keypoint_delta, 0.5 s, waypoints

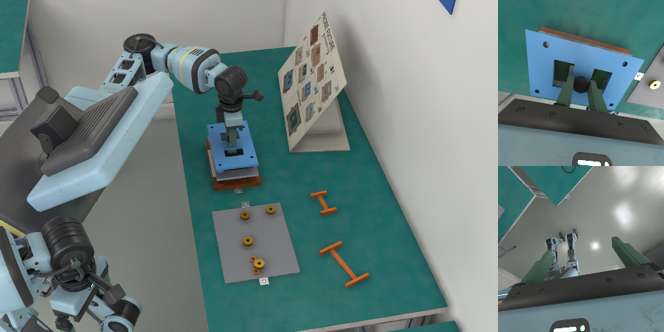R -287 990 620, 0 100 0, -29 0 -96, 110. L -46 1229 1376, -1 100 0, 18 0 -98, 27. Base. Camera 1337, 0 70 72, 100 0 0

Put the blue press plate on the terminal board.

R500500500 L500513500496500526505500475 B500500500
